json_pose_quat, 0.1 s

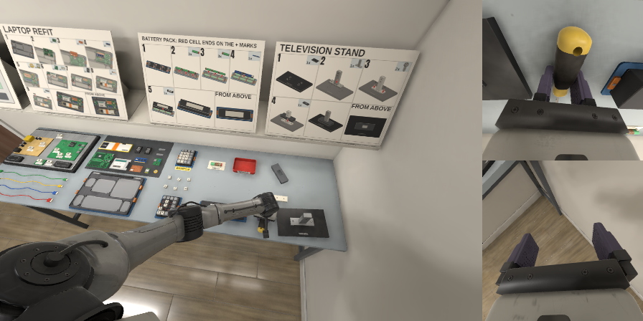R 171 -310 119, 77 2 -63, -1 -100 -5, 94. L 497 142 15, 0 0 -100, -43 91 0, 32. Base. Head 40 56. Camera 215 46 912, 43 36 -83, 64 -77 0
{"right": {"position": [0.171, -0.310, 0.119], "rotation": [0.018, -0.904, 0.016, -0.427], "gripper": 0.094}, "left": {"position": [0.497, 0.142, 0.015], "rotation": [0.002, 0.218, -0.976, 0.001], "gripper": 0.032}, "base": [0.000, 0.000, 0.000], "head": [0.697, 0.976]}

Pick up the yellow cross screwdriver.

{"left": {"gripper": 0.000}, "head": [0.696, 0.976]}
